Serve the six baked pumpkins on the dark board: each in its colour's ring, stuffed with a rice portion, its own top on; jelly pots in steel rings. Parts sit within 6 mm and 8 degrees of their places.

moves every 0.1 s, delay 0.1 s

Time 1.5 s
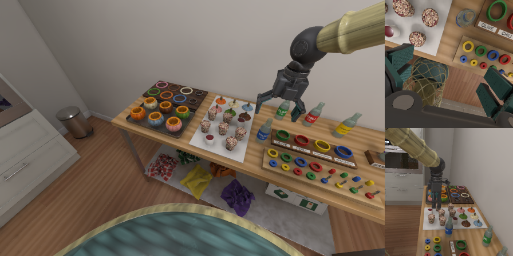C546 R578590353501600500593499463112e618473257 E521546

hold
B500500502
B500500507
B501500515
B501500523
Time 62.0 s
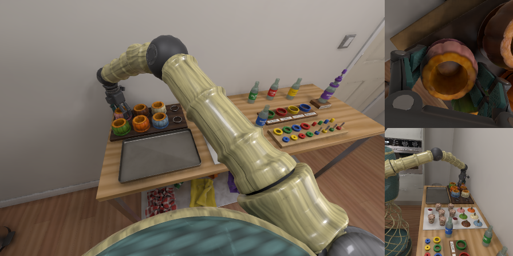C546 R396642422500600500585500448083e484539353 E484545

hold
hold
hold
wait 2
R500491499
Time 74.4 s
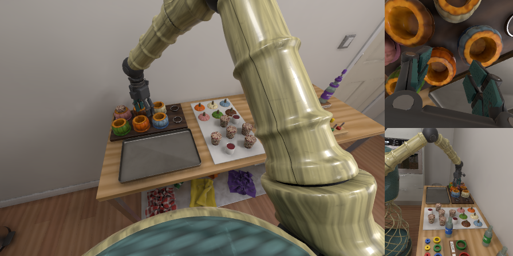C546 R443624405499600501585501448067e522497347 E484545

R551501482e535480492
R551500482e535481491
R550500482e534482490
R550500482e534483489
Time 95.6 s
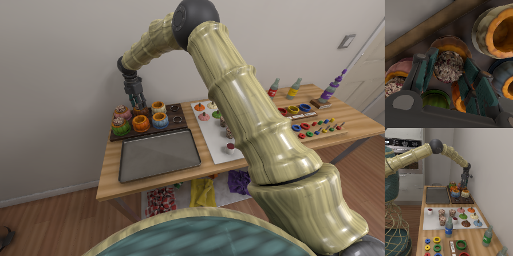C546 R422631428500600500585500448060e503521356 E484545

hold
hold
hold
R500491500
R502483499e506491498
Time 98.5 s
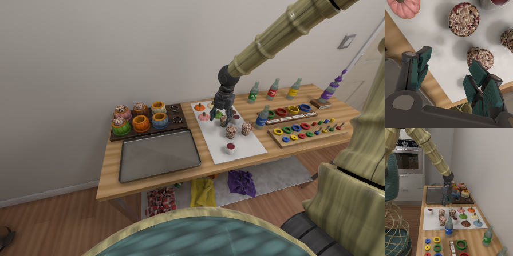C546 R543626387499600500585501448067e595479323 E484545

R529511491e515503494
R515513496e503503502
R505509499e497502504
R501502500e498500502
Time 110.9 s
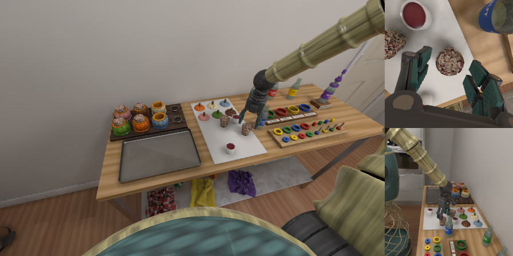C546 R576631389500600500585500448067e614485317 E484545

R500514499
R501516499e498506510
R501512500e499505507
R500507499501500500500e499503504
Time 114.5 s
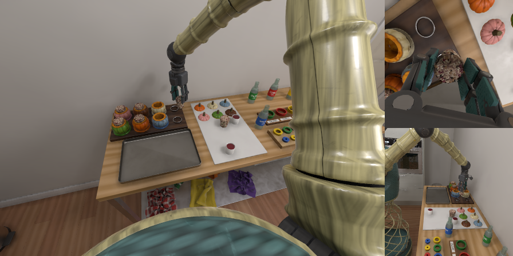C546 R479614423500600500585500448047e546492347 E484545

R448497518
R448499519
R451502517
R458505514
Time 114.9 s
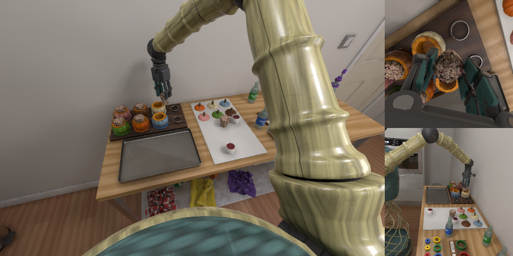C546 R456613431500600500585500448047e529501352 E484545

R472507510
R485509506
R495506502
Re503503504
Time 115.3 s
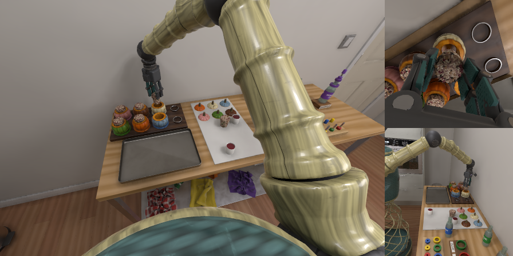C546 R448617434500600500585500448047e521507354 E484545

hold
hold
hold
R500499500
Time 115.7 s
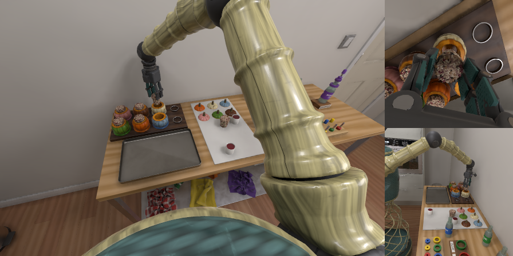C546 R448617434500600500585500448047e522508355 E484545

R501499500
R502498500
R502498500
R501499500
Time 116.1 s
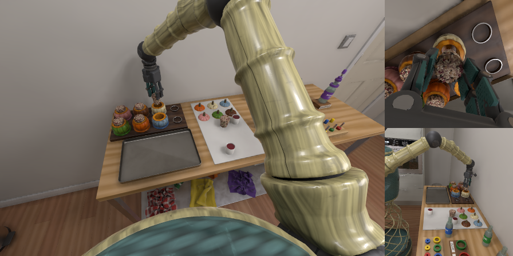C546 R449617434500600501585500448047e523507355 E484545

hold
hold
R500509500
R499518500
R499526500
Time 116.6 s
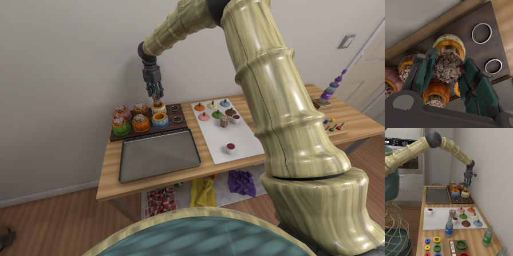C546 R449619435500600501585500448047e522509356 E484545

R499527500
R500522499
R500513499
R500506499
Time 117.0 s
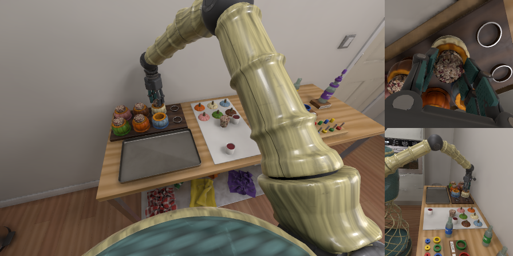C546 R449630435500600500585500448047e520513358 E484545

R500503500500500500514
R500501500
hold
hold
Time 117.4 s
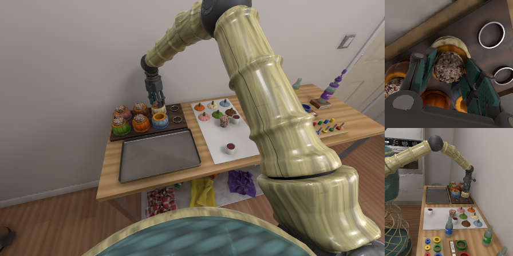C546 R449631434500600500585500448061e520514358 E484545

hold
hold
R500491500
R502483499
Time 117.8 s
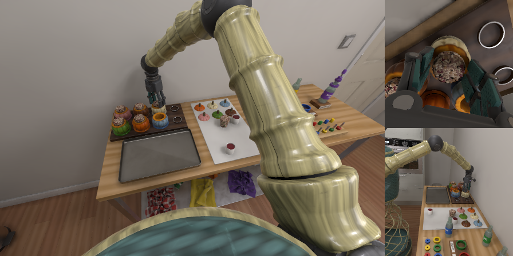C546 R449630434500600500585500448061e520513358 E484545

R512482496
R525486492500500500505e524483496
R540492489
R550497487
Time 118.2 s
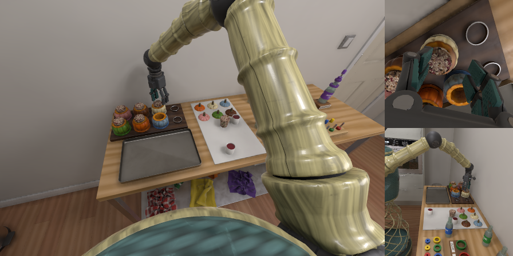C546 R459624432500600501585500448066e529505355 E484545

R554500485
R553500484e540482492
R553501484e541484492
R554501485e539485491
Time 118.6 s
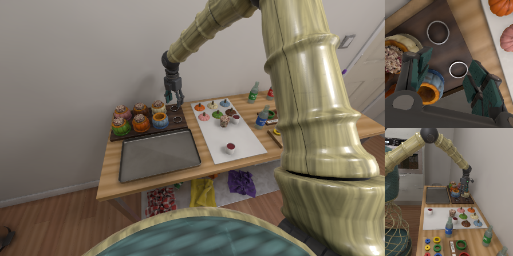C546 R482624425500600501585501448066e547497351 E484545

R554501485e538486489
R553501485e538488488
R553501485e538489487
R553501485e538490486
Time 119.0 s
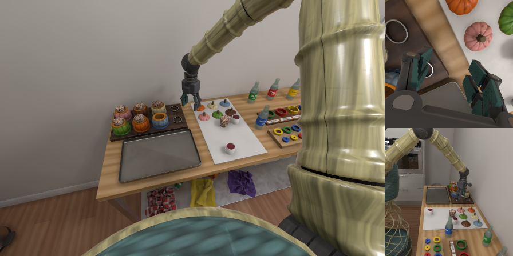C546 R505625418499600501585501448066e564491346 E484545

R554501484e538491486
R553500485e538492485
R553500485e537493483
R553502485e536495483
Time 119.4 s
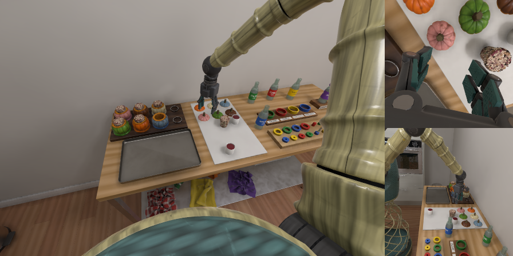C546 R529626411499600501585501448066e581487339 E484545

R550504486e534498485
R544507487e529500488
R530511491
R515513495
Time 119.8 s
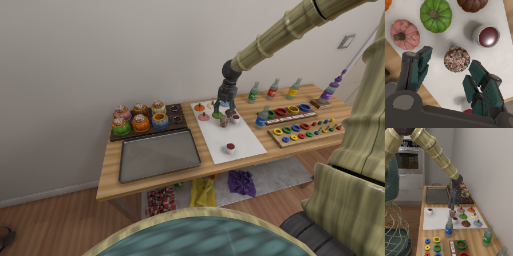C546 R547629406499600500585501448066e593487333 E484545

R505509499
R501503500
hold
hold
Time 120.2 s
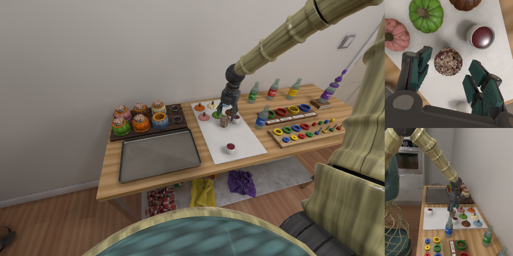C546 R549631405500600500585500448066e594488334 E484545

hold
hold
R498500500
hold
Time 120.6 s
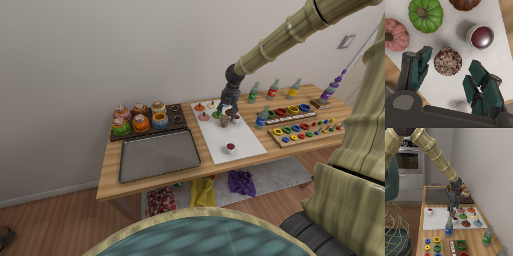C546 R549632405500600500585500448066e593488334 E484545

R498500500
hold
hold
hold
R500507499
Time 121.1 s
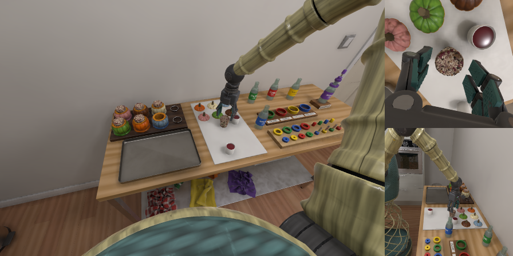C546 R548632405500600500585500448066e593488334 E484545

R500514499
R500515500
R500511500
R500506499
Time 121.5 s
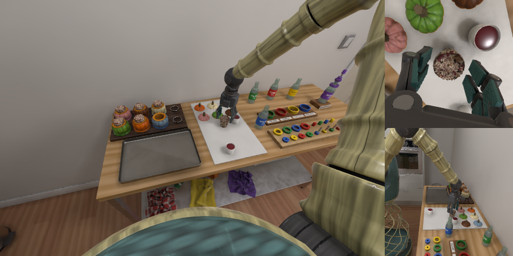C546 R548637405500600500585500448066e591490337 E484545

hold
hold
R500499500500500500480
R500500500
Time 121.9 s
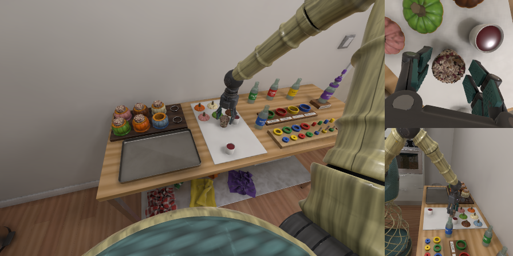C546 R548638405500600500585500448066e591490338 E484545

hold
hold
hold
hold
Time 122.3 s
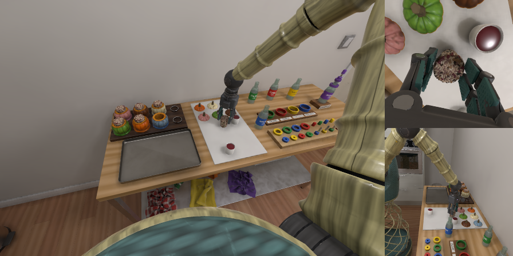C546 R548638405500600500585500448049e591490338 E484545

hold
hold
R500495500e504499497
R499488500e505496493
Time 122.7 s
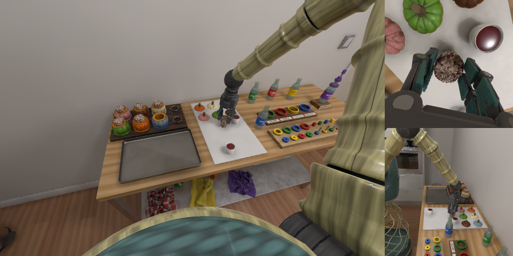C546 R549637405500600500585500448048e592490337 E484545

R494478499e503491490
R486472499e498488489
R472472500e487488493
R459477500e476490499
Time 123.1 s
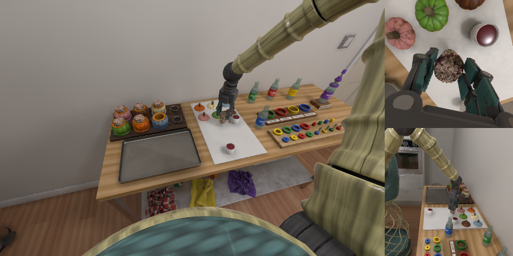C546 R542627405500600500585500448047e590486333 E484545

R450484501e468492505
R447489501e465495508
R447492500e465498508
R446492500e464499507
